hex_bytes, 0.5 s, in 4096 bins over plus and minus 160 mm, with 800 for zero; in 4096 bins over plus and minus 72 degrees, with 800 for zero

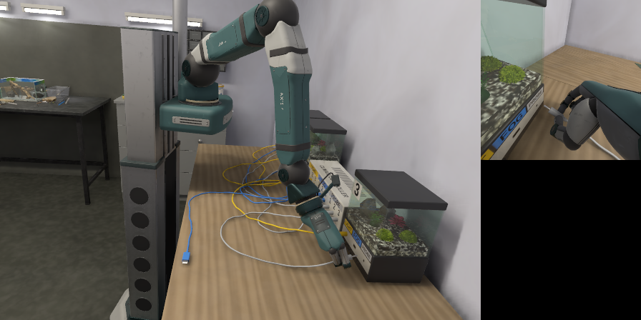R 273 462 599, 50 86 8, 6 6 -100, 0, tips 18 35 106, 20 55 109, 7 45 62. Base. Camera 491, 3 35 94, 100 -8 0

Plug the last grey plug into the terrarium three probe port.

8498048B28527987D9FFF800800800800800800800800800800800800
